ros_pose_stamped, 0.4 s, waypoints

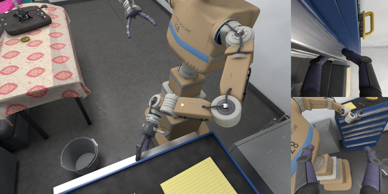R 295 -102 281, -8 89 -44, 96 -6 -29, 126, tips 0 -74 146, 0 74 147. L 525 453 71, 66 67 -35, 35 13 93, 8, tips 0 12 145, 0 -12 144. Camera 589 681 727, -24 -59 -77, -93 38 0
right_pose: {position: {x: 0.2952, y: -0.1019, z: 0.2809}, orientation: {x: -0.668, y: -0.525, z: -0.287, w: 0.444}}
right_gripper: {position: 0.1261}
right_thumb: {thumb_x: 0.0000, thumb_y: -0.0744, thumb_z: 0.1461}
right_index: {index_x: 0.0000, index_y: 0.0736, index_z: 0.1467}
left_pose: {position: {x: 0.5249, y: 0.4527, z: 0.0713}, orientation: {x: 0.369, y: 0.732, z: 0.545, w: 0.175}}
left_gripper: {position: 0.0078}
left_thumb: {thumb_x: 0.0000, thumb_y: 0.0124, thumb_z: 0.1445}
left_index: {index_x: 0.0000, index_y: -0.0120, index_z: 0.1442}

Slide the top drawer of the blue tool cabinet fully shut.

right_pose: {position: {x: 0.2951, y: -0.1020, z: 0.2809}, orientation: {x: -0.667, y: -0.525, z: -0.287, w: 0.443}}
left_pose: {position: {x: 0.5237, y: 0.4573, z: 0.0683}, orientation: {x: 0.369, y: 0.739, z: 0.537, w: 0.172}}
left_gripper: {position: 0.0000}
left_thumb: {thumb_x: 0.0000, thumb_y: -0.0115, thumb_z: 0.1310}
left_index: {index_x: 0.0000, index_y: 0.0139, index_z: 0.1318}
